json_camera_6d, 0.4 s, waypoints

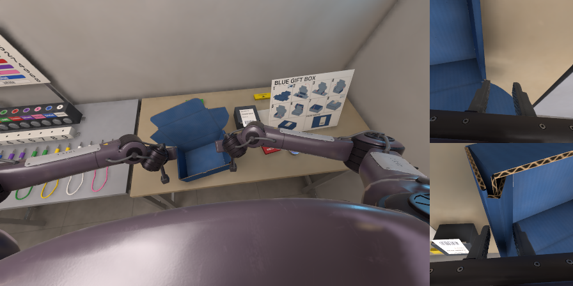R 50 3 748, -8 -3 100, -98 16 -7, 35. L -213 45 725, -10 -2 100, -98 16 -9, 35. Base. Camera 776, 0 -49 -87
{"right": {"position": [0.050, 0.003, 0.748], "rotation": [0.162, 0.986, 0.039, -0.984, 0.165, -0.072], "gripper": 0.035}, "left": {"position": [-0.213, 0.045, 0.725], "rotation": [0.158, 0.987, 0.032, -0.983, 0.160, -0.092], "gripper": 0.035}, "base": [0.000, 0.000, 0.000]}

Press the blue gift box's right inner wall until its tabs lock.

{"right": {"position": [0.068, 0.024, 0.794], "rotation": [0.164, 0.986, 0.041, -0.981, 0.167, -0.101], "gripper": 0.029}, "left": {"position": [-0.213, 0.045, 0.725], "rotation": [0.158, 0.987, 0.032, -0.983, 0.160, -0.092], "gripper": 0.035}, "base": [0.000, 0.000, 0.000]}
